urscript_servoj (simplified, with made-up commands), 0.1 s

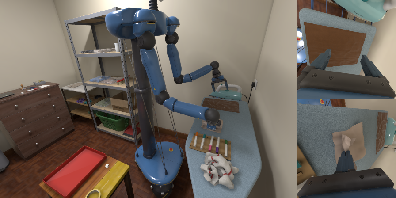R joints 8 10 79 42 -95 -7, 492 -127 910, 0 67 -74, 0 74 67, 2. L joints 17 4 113 6 -99 -105, 500 323 1014, 33 0 -94, 94 0 33, 94. Torso joints 805. Base. Camera 526 -964 1476, -48 78 -41, 86 50 -8
right: servoj([0.1478, 0.1718, 1.3826, 0.7292, -1.6532, -0.1228])
right: rq_move(249)
left: servoj([0.3027, 0.0739, 1.9799, 0.1024, -1.7291, -1.8391])
left: rq_move(1)
set_torso([0.805])
set_base([0.000, 0.000, 0.0000])

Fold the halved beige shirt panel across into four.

right: servoj([0.1572, 0.1726, 1.3869, 0.7251, -1.6648, -0.1249])
right: rq_move(227)
